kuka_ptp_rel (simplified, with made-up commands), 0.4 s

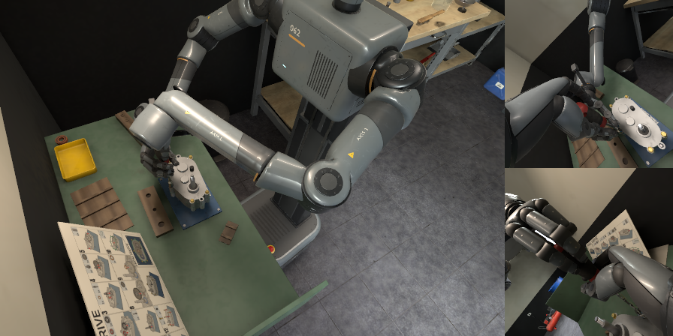R joints 17 51 -51 83 -9 47 139, 508 -93 1084, -31 95 0, 95 31 0, 4, tips 17 37 124, 24 57 125, 6 57 125, -14 57 121. L joints 69 28 -60 90 95 -68 -38, 515 -116 1140, 0 1 -100, 27 96 1, 36, tips 17 -21 124, 26 -73 125, 6 -74 125, -13 -40 67. Torso joints 843. Base. Camera 698 392 1807, -42 -39 -82, -77 62 10

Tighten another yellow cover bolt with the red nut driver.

R: PTP_REL {A1 0.10, A2 -0.04, A3 -0.02, A4 -0.44, A5 0.14, A6 0.42, A7 0.01}
R: GRIP(3.3)
L: PTP_REL {A1 -10.25, A2 0.38, A3 -0.71, A4 15.52, A5 -42.79, A6 -1.07, A7 60.54}
L: GRIP(37.8)
L: SET_index({index_x -0.6, index_y 1.1, index_z -0.2})
